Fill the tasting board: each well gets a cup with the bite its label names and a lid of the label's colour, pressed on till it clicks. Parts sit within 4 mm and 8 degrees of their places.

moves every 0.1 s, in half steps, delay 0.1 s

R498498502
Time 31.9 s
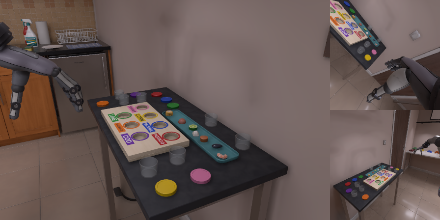C524 R450542349500600500591500542080t513490603i518589604m503590605r489590602e376491386

R498500502
R503504508502498500500
R509510517508498499500
R518520531514496497500
R525530546522494498500
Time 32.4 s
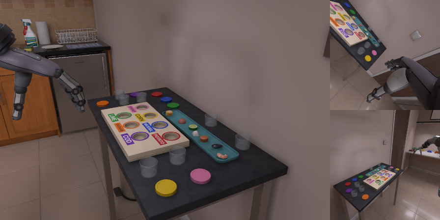C524 R451543350500600502590499543080t513490603i518589604m503590605r489590602e377491386

R532538561530490497500
R539544578536488497500
R542546594544488496500
R543544610552490494500
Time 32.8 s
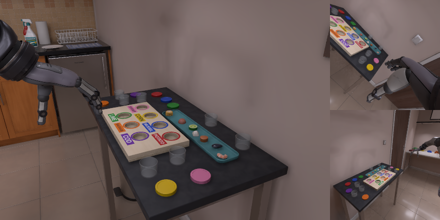C524 R457549361501598518588491547080t513490603i518589604m503590605r489590602e379492383

R543540624560490495500
R540530637568492495500e530516452
R537518646575494496500e531520446
R532498653583496497500e530522442
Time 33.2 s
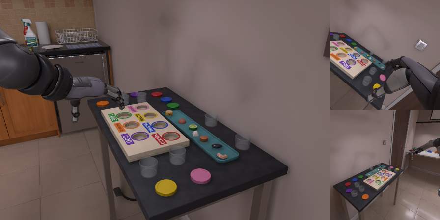C524 R464555381501587549585473545080t513490603i518589604m503590605r489590602e383494378

R528478653589500500500e530526440
R525456646592504503500e529530436
R523440626592510512500e524532422
R524428599587516520500e517536403
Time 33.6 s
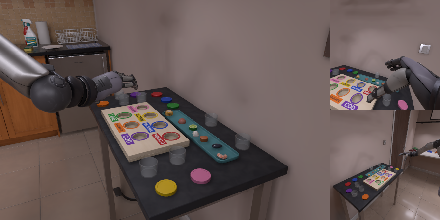C524 R469551406501555584585456528080t513490603i518589604m503590605r489590602e388498369

R523416569579522530500e509542384
R519402545572522536500e499550372
R510388531560518538500e490560370
R500398531532512531500e490560390
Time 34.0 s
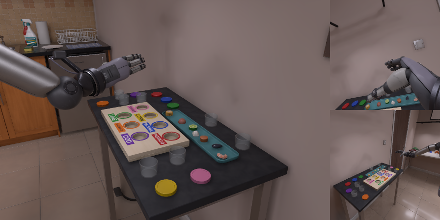C524 R473537418506516599593464500080t513490603i518589604m503590605r489590602e390504352

R494436544491510518500e494548426
R491488559448508504500e504530467
R490536565413504492500e512514500
R489566559393502483500e516504519
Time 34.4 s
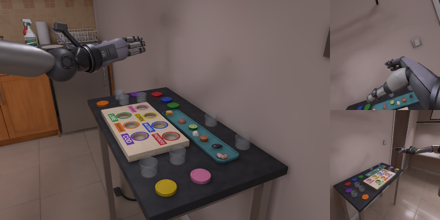C524 R473529425510522597596473496080t513490603i518589604m503590605r489590602e389512339

R492574542386502478500e517500527
R490568522388500478500e518500529
R490554502395500483500e517502525
R488538482407504491500e515506517
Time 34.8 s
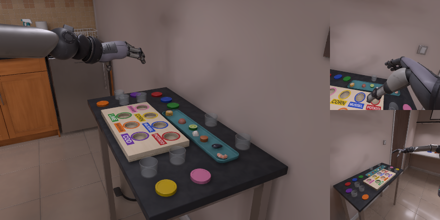C524 R472542431516571568593465515080t513490603i518589604m503590605r489590602e392512342

R487522464423508500500e512508510
R485510450436512508500e510514500
R481500440450516513500e507516493
R478494435459518518500e506518489
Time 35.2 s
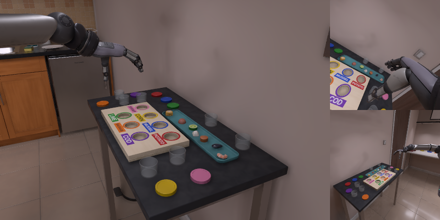C524 R470546424518593532593473524080t513490603i518589604m503590605r489590602e394513344

R473490434467518520500e503518485
R472488436471516520500e503516485
R471488440475514519500e502514487
R472490448477512517500e502512489
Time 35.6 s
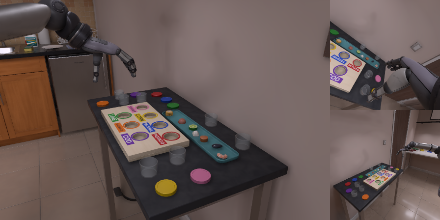C524 R466545413510599513597487519080t513490603i518589604m503590605r489590602e395516342

R475490454481510516500e501510492
R477490462484508513500e501508492
R480492471490506510500e501508494
R486494480493504507500
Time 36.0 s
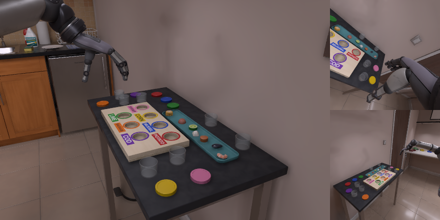C524 R462544405503600503599497515080t513490603i518589604m503590605r489590602e395518341

R492496489
hold
hold
hold
hold
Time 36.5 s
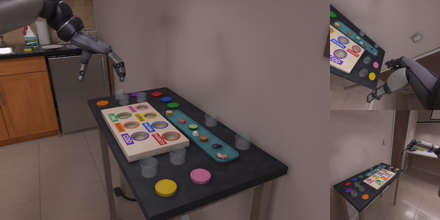C524 R461543403500600500599500513080t513490603i518589604m503590605r489590602e395519340

hold
R496498503
R494496503
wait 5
Ri501500500r500493501
Rm501500500r500468497
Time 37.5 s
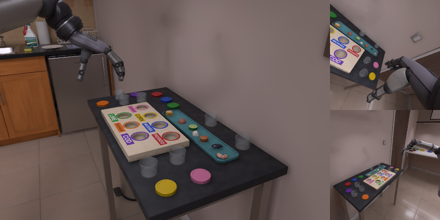C524 R461543403500600500599500513080t513490603i518589604m503590605r489590602e395518340

Ri502500500m502500500r501447475
Rr502455458
Rr501478462
hold
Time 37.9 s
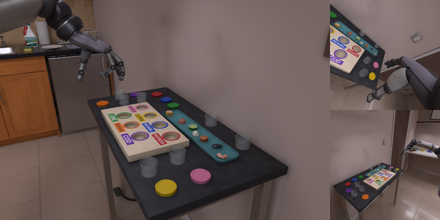C524 R461543403500600500599500513080t513490603i519589604m505590605r491544589e395518340

Rr501499493
Rr501500495
R511500502t500508501i500489501m500492500
R531500502498502500500t500512501i500485501m500488500
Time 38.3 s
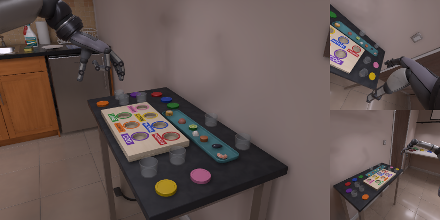C524 R461543403500600500599500513080t513489603i520589604m505590605r492533558e395518340

R562500503498504500500t500512501m500488500
R593500505500508500500t500505500i500496500m500495500
R607520505500510500500t500504500i500499500m500495500
R601552506500510500500t500505500i500497500m500498500r500500499
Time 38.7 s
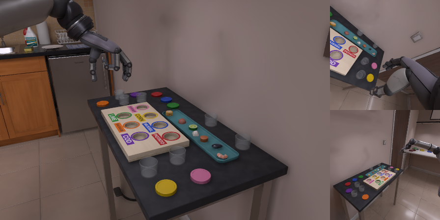C524 R469543403500600500599500512061t513502605i520575605m505577605r492534556e397518345

R580588504500510498500t500502500i500499500m500497500
R557612502500510498500t500504500i500498500
R537626501500510498500t500499500i500501500m500499500
R525632502500510498500t500499500r500500501
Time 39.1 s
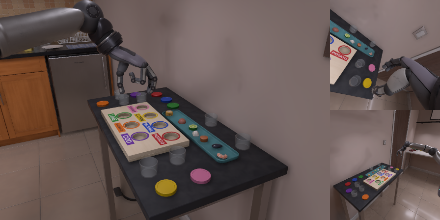C524 R483554404499600500600501506055t513505605i520573605m505574605r492534555e403522353

R514634501500510498500t500499500
R510636500500510500500
R506636501500512500500
R502638502500512500500
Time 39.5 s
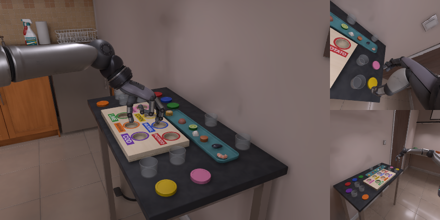C524 R487576404500600500600500500056t513505605i520574605m505574605r492534556e406528354

R500628502500510500500
R498610502500508500500
R498582500
R498554500
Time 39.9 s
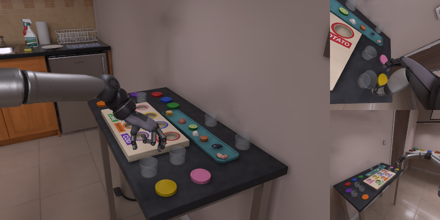C524 R488596404499600500600501494056t513505605i520574605m505574605r492534556e409535356

R498530500
hold
R496504501
hold
